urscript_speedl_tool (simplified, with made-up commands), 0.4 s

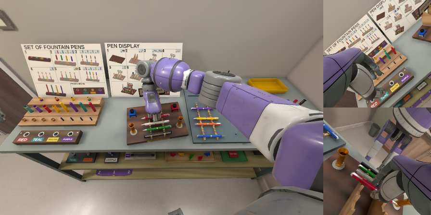R -29 503 367, -4 100 5, 20 6 -98, 8, tips 15 36 125, 24 59 126, 6 58 126, -10 41 59. L -501 323 206, 0 100 0, -16 0 -99, 28, tips 15 -25 124, 24 -68 125, 6 -68 125, -10 -40 66. Base. Head -21 50. Camera 590, 0 77 64, 100 0 0

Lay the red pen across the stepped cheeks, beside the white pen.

right: speedl(in_tool([-0.002, 0.000, 0.011, 0.00, 0.00, 0.00]), a=5)
right: rq_move(255)
right: set_thumb([0.000, 0.000, 0.000])
right: set_index([0.000, 0.000, 0.000])
right: set_middle([0.000, 0.000, 0.000])
right: set_ring([0.000, 0.000, 0.000])
left: speedl(in_tool([0.000, 0.000, 0.000, 0.00, 0.00, 0.00]), a=5)
left: rq_move(180)
left: set_thumb([0.000, 0.000, 0.000])
left: set_index([0.000, 0.000, 0.000])
left: set_middle([0.000, 0.000, 0.000])
left: set_ring([0.000, 0.000, 0.000])
set_base([0.000, 0.000, 0.000])
set_head([0.00, 0.00])
